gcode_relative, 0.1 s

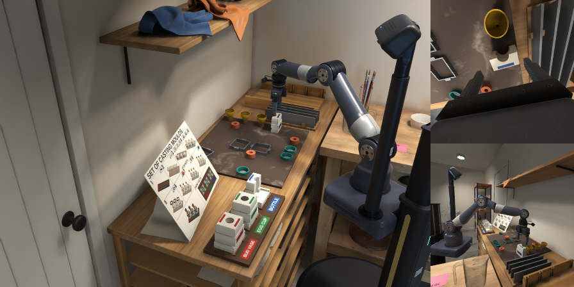R 680 -31 135, 1 0 -100, 55 -83 1, 92. Base. Camera -743 1324 1050, 72 -49 -50, -57 -82 -1

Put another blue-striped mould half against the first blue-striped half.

G91 G1 X2.2 Y-2.6 Z-2.3 A0.1 B0.2 C0.0 S91.8
